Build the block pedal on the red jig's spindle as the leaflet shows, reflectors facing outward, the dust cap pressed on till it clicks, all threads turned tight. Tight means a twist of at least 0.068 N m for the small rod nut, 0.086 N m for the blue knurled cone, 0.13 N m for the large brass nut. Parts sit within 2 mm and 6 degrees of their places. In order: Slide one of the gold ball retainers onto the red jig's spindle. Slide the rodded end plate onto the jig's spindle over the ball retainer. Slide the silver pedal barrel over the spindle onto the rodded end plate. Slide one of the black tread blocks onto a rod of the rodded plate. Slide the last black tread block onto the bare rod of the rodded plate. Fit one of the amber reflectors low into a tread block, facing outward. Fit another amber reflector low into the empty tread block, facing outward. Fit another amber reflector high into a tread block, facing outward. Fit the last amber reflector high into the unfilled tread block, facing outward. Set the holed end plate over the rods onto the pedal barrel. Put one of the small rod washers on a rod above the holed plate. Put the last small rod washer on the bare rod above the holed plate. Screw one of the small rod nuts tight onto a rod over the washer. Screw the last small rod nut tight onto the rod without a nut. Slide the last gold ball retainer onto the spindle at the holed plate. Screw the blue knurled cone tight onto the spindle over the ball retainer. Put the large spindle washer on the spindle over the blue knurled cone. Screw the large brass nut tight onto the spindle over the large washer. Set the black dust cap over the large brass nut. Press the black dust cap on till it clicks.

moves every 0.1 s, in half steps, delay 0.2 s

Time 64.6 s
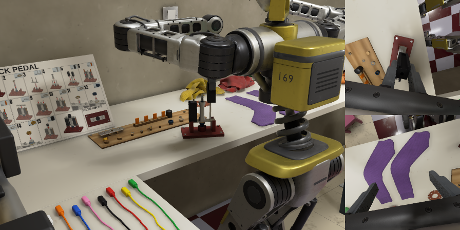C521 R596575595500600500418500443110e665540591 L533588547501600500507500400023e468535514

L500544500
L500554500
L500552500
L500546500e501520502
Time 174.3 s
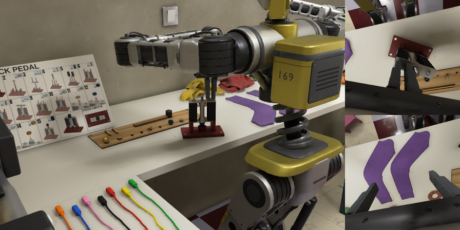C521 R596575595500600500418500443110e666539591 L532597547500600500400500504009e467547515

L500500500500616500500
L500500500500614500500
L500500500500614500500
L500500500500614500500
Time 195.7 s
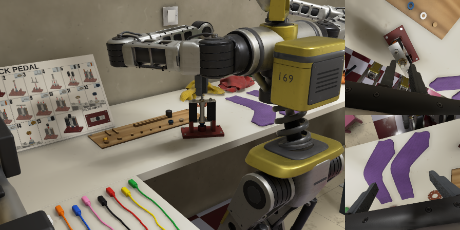C521 R596575595500600500418500443110e666540591 L523590548500600500557500582027e463545508

L449500535500456500500e493496486
L464506524500468500500
L478504516500480500500
L483504512500484500500
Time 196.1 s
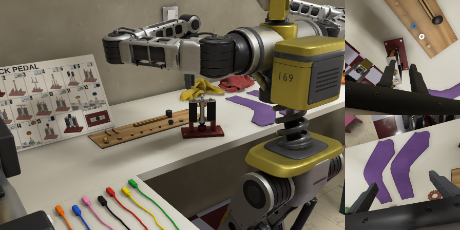C521 R596575595500600500418500443110e666540591 L512588555500600500528500596030e461543504

L474510518501478502500
L463520526501468502500
L454538531500460500500
L452556532500458500500
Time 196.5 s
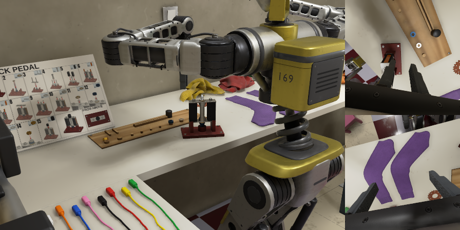C521 R596575595500600500418500443110e666540591 L507590559500600500512500599030e461544504

L461570527500466500500
L474576518500478500500
L486578509501488502500
L493574505503494501500e504530499
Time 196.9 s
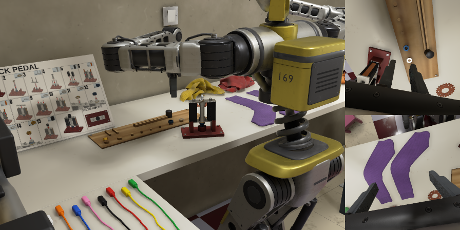C521 R596575595500600500418500443110e666540591 L498601565500600499486501599030e460549503

L497558503e501518497
L498540501e502514499
L502520499500500500500
hold
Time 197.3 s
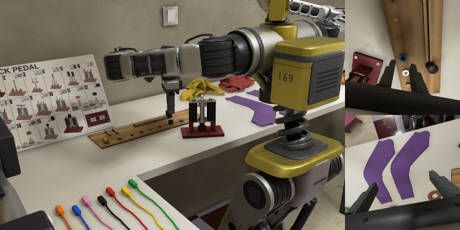C521 R596575595500600500418500443110e666540591 L496617566500600500479500598030e461557503

hold
hold
hold
L498500501500486500500
L498502501500468500500
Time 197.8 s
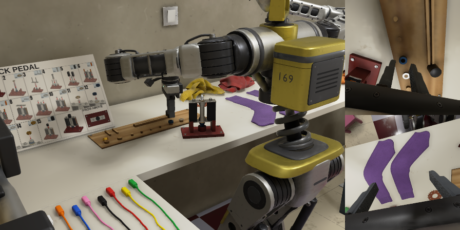C521 R596575595500600500418500443110e666540591 L496619566500600500479500598030e461557503

L500506500500446500500
L500508500500426500500
L500510500500416500500
L498510501500412500500
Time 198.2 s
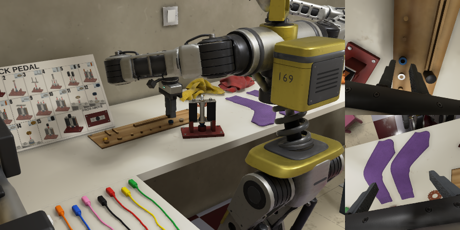C521 R596575595500600500418500443110e666540591 L496620566500600500443500582030e462559503

L497508499500410500500e502508499
L499508498500412500500e502506499
L498508501500422500500e502508499
L498510501500434500500
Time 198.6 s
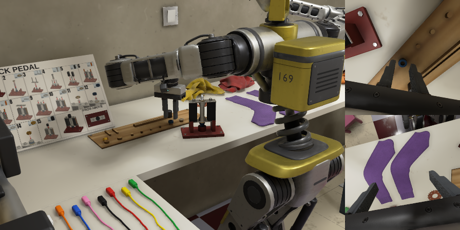C521 R596575595500600500418500443110e666540591 L495622566500600500404500529030e462561502

L500516500500460500500
L502520499500484500500
L500514500
L500504500500500500470
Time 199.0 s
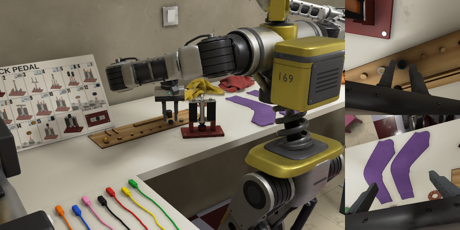C521 R596575595500600500418500443110e666540591 L495625566500600500400500497030e462563502

hold
hold
L500500500
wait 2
L500490500
L500478500
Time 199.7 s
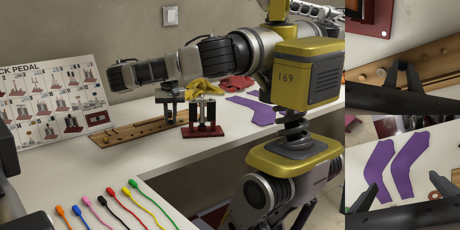C521 R596575595500600500418500443110e666540591 L495626566500600500400500497019e463564502

L500472500
L504468499500494500500
L510450492500480500500
L521430486500462500500
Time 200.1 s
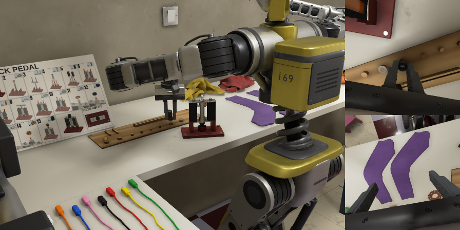C521 R596575595500600500418500443110e666540591 L495621566500600500400500496019e462562502

L534422477498440501500
L543424472497422499500e499472509
L545436471499418498500e498472507
L541452473500424500500e501482508
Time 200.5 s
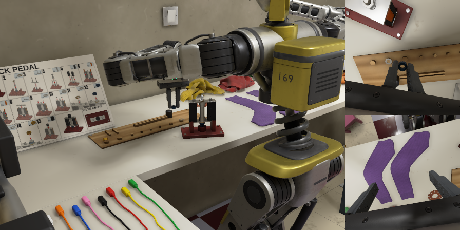C521 R596575595500600500418500443110e666540591 L501606562500600500408500461019e461556503

L531468479500442500500
L521480486500460500500
L514486491500470500500
L516486490497472499500
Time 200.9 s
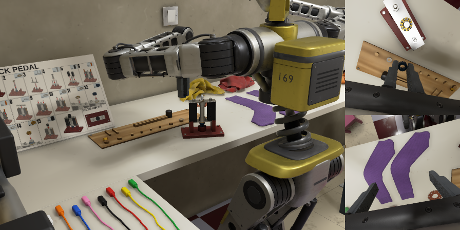C521 R596575595500600500418500443110e666540591 L509597557500600500435500424019e461554504

L526478484499456498500e500468506
L536468476500436500500e501460510
L542462470500422500500e505466513
L544462469500416500500e510454516
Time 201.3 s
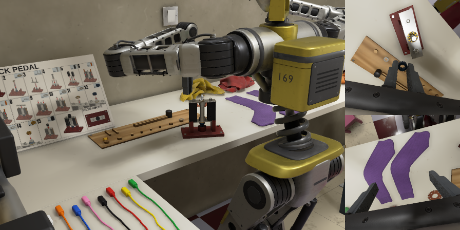C521 R596575595500600500418500443110e666540591 L513593554500600500458500409019e461551505

L539472473500426500500e509456514
L531486479499442498500e508476510
L517508488499466498500e504496505
L505522496
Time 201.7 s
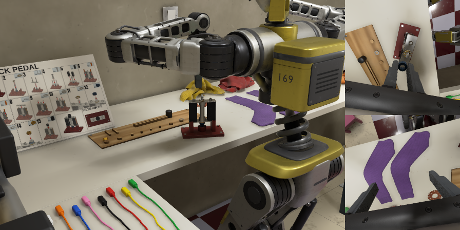C521 R596575595500600500418500443110e666540591 L523585547500600501520501402019e463541508

L500516500500498500500
hold
L500500500
hold
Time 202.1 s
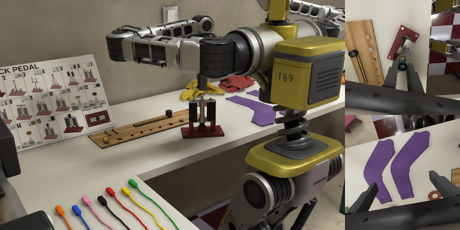C521 R596575595500600500418500443110e666540591 L524588546500600500530500405019e463542509

L501502502
L501510502
L500520500
L500526500
L500528500
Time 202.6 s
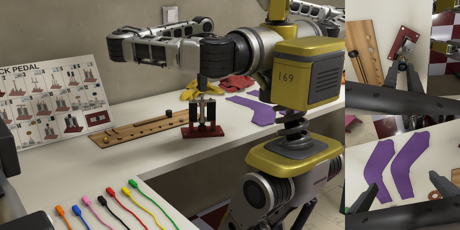C521 R596575595500600500418500443110e666540591 L524590547500600500530500405019e463543509

L500522500
L500516500
L500510500
hold
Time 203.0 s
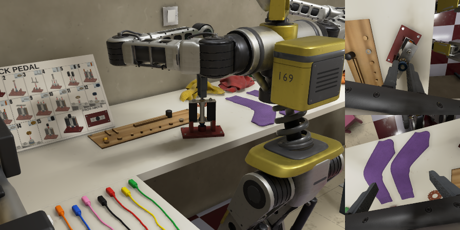C521 R596575595500600500418500443110e666540591 L524595547500600500530500405019e463546509

hold
L500502500500524500500
L500502500500554500500
L500502500500584500500
L501502502500606500500
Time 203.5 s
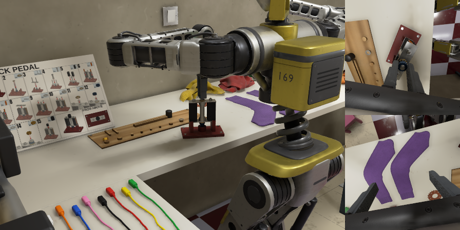C521 R596575595500600500418500443110e666540591 L524595547500600500517500402019e463546509

L501502502500616500500
L501502502500618500500
L501502502500620500500e497498499
L501502502500620500500
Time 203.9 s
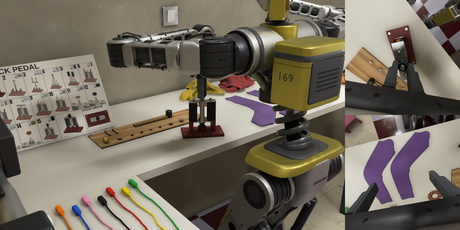C521 R596575595500600500418500443110e666540591 L524595547500600500442500418019e463547509

L501502502500618500500
L501502502500618500500
L501502502500620500500
L501502502499620498500
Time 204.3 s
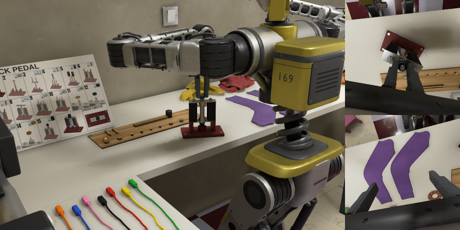C521 R596575595500600500418500443110e666540591 L524595547500600500400500494019e463547509

L501502502499618498500e500494500
L501502502500618500500
L501502502502620499500
L501502502502620499500
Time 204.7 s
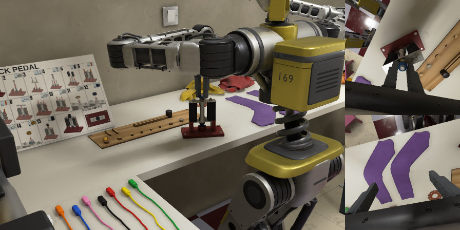C521 R596575595500600500418500442110e666540591 L524595547500600500433500574019e463546509

L501502502500618500500
L500502500500618500500
L500502500500620500500
L500502500500620500500
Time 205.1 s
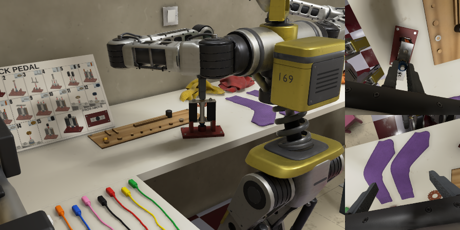C521 R596575595500600500418500443110e665540591 L524595547500600500516500599019e463548509

L500502500499618498500e497496497
L500502500499618498500
L500502500500620500500
L500502500502620499500
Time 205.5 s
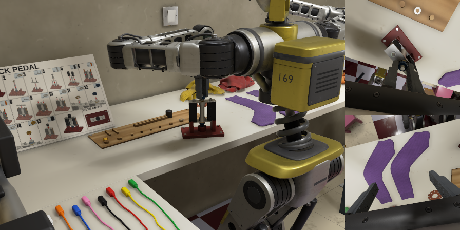C521 R596575595500600500418500443110e665540591 L524595547500600500587500549019e463547509

L500500500502618499500
L500500500500614500500
L500500500500594500500e500496500
L500500500500564500510
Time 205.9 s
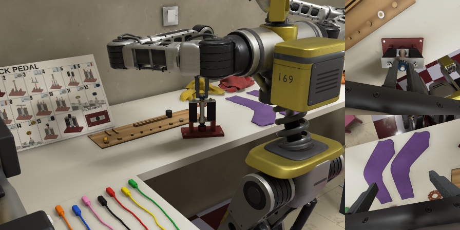C521 R596575595500600500418500443110e665540591 L524596547500600501596500473019e463548509

L500500500500512500507
L500500500500460500500
L500500500500418500500
L501500502500394500500
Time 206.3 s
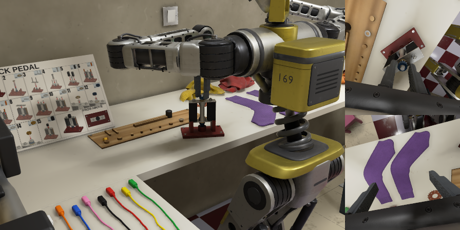C521 R596575595500600500418500443110e665540591 L524596547500600500578500438026e463548509

L501500502500384500500
L500500500500382500500
L500500500500382500500e497494497
L500500500500382500500
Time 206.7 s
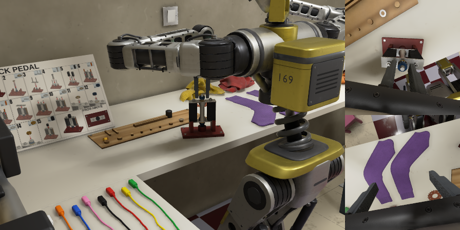C521 R596575595500600500418500443110e665540591 L524596547500600500599500512026e463548509

L500502500500382500500
L499502498498384501500
L500498500500384500500
L500498500500382500500e500494500
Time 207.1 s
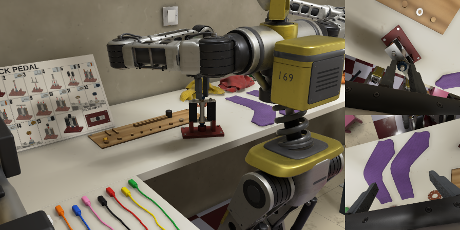C521 R596575595500600500418500442110e666539591 L524596547500600500552500585026e463548509

L500500500500382500500
L500500500500382500500
L500500500500382500500
L500500500500382500500
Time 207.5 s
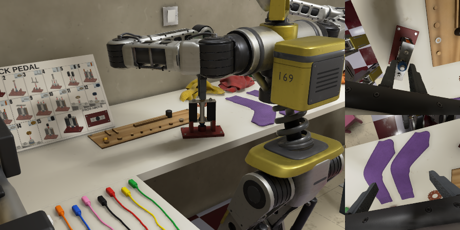C521 R596575595500600500418500443110e666540591 L524596547500600500466500594026e463547509

L500500500500382500500e500494500
L500500500500382500500
L500500500500382500500
L500502500500382500500
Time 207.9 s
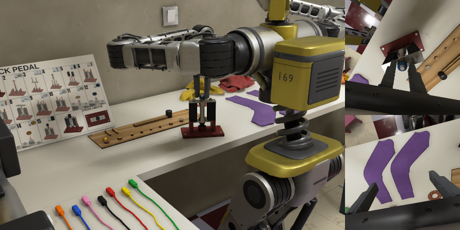C521 R596575595500600500418500443110e666539591 L524595547500600501405500532026e463547509

L500500500500382500500e497496499
L500500500499384498500
L500500500499384498500
L500500500500382500500
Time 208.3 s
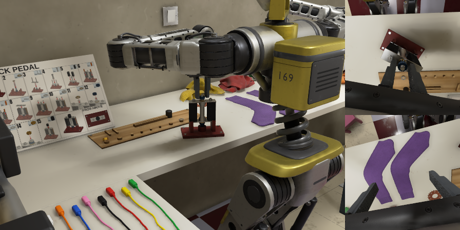C521 R596575595500600500418500443110e666540591 L524596547500600500416500446026e463547509

L500500500498382501500
L500500500500386500500
L500500500500406500500e503492501
L500500500500438500474
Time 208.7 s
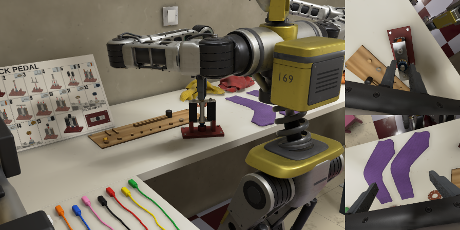C521 R596575595500600500418500443110e666540591 L524596547500600500489500401026e463547509

L500500500500490500500
L500500500500540500500
L500500500500580500500
L500500500500606500500
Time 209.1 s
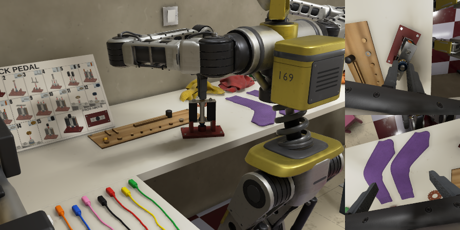C521 R596575595500600500418500442110e666539591 L524596547500600500517500401019e463546509

L500500500500616500500
L500500500500618500500
L501500502500618500500
L501500502500618500500e501498502
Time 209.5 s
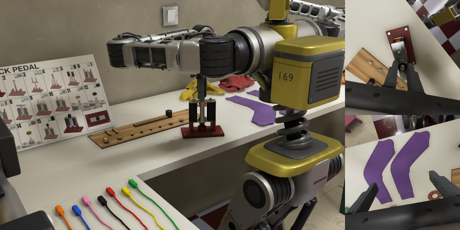C521 R596575595500600500418500443110e666539591 L524596547500600500442500419019e463547509

L501500502502618499500
L501500502499618498500
L501500502500618500500
L501500502502618499500
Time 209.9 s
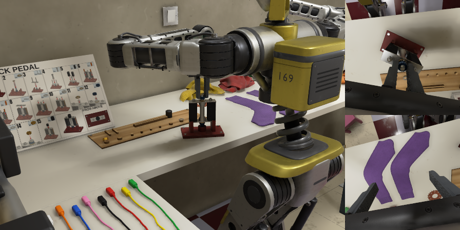C521 R596575595500600500418500443110e666540591 L524596547500600500400500495019e463547509

L501500502501618497500e499496498
L501500502500616500500
L501500502500616500500
L501500502500618500500
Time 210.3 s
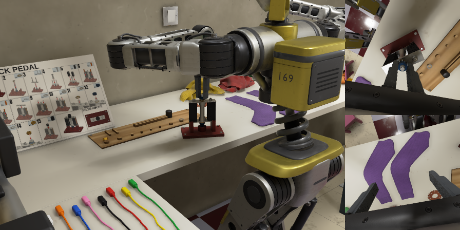C521 R596575595500600500418500443110e666540591 L524596547500600500433500575019e463547509

L501500502501618497500
L501500502499618498500
L500500500500618500500e500496500
L500500500502618499500
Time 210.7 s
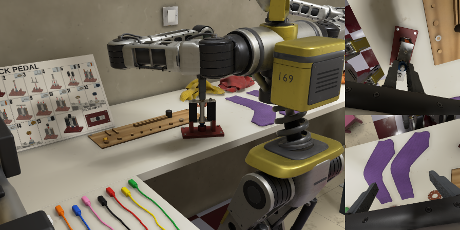C521 R596575595500600500418500443110e666540591 L524596547500600500516500599019e463548509

L500500500500618500500
L501500502500618500500
L501500502500618500500
L500500500500610500500
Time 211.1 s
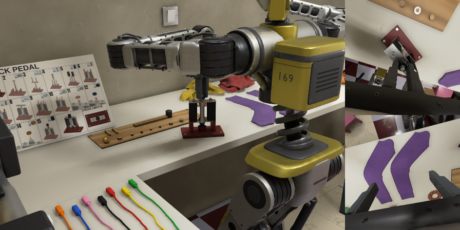C521 R596575595500600500418500443110e666540591 L524596547500600500587500549019e463548509

L500500500499568498500
Le497494497
L500500500502504499500
hold
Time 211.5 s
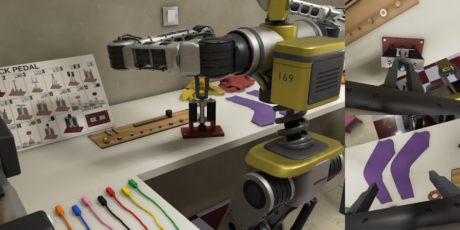C521 R596575595500600500418500443110e666540591 L524596547500600500599500487019e463548509

L500500500500500500500
L500500500500508500500
L500500500500548500500
L500500500500588500500
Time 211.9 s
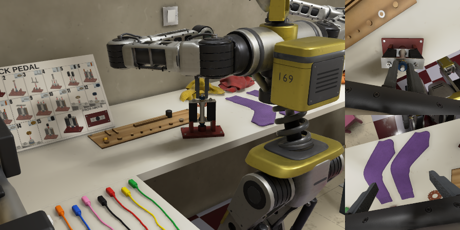C521 R596575595500600500418500443110e666540591 L524596547500600500599500486019e463547509

L500500500500588500500
L500500500500568500500
L500500500500536500500
L500500500500512500500
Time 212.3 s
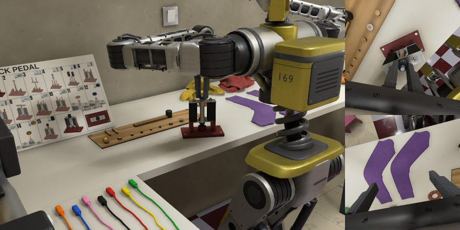C521 R596575595500600500418500443110e666540591 L524596547500600500576500435019e463548509

hold
hold
L500500500500474500510
L500500500500444500507
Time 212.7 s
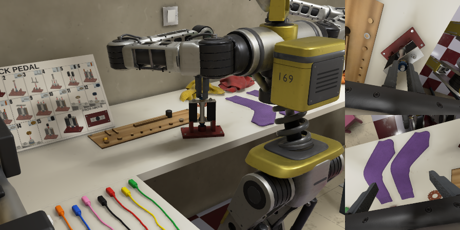C521 R596575595500600500418500443110e666540591 L524596547500600500569500428019e463548509

L500500500500416500500
L500500500500394500500e500492500
L500500500500384500500
L500500500498384501500
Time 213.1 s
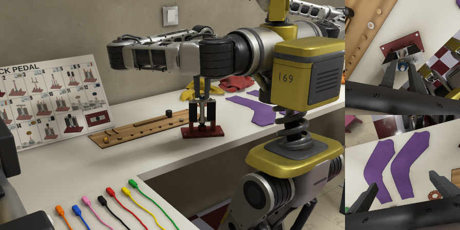C521 R596575595500600500418500443110e666540591 L524596547500600500595500469026e463548509

L500500500498384501500
L500500500500382500500
L500500500500382500500
L500500500500382500500
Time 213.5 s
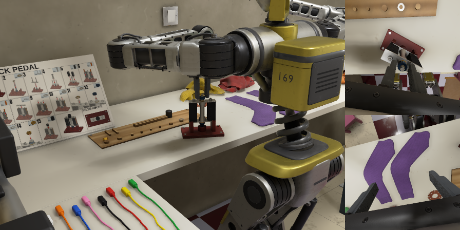C521 R596575595500600500418500443110e666540591 L524596547500600500584500554026e463548509

L500500500500382500500e503496501
L500500500500382500500
L500500500500382500500
L500500500498382501500e501498502
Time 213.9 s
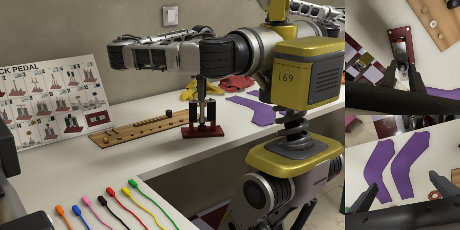C521 R596575595500600500418500443110e666539591 L524596547500600500510500599026e463548508

L500500500498382501500
L500500500500382500500
L500500500500384500500
L500500500500384500500e500496500
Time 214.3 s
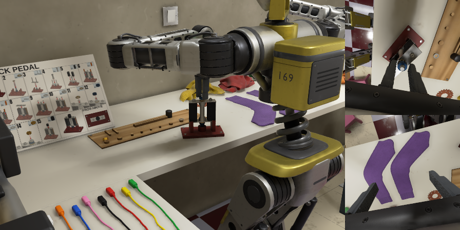C521 R596575595500600500418500443110e666539591 L524596547500600500429500570026e463548509

L501500502500382500500
L500500500498382501500
L500500500498382501500
L500500500500382500500e500494500
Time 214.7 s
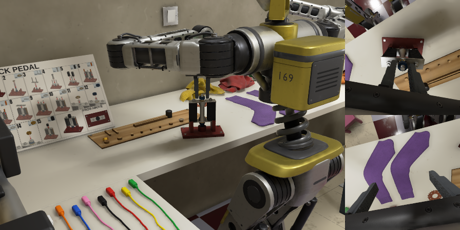C521 R596575595500600500418500443110e666539591 L524596547500600500401500488026e463548509

L500500500500382500500
L499500498500382500500
L500500500500382500500
L500500500500386500500
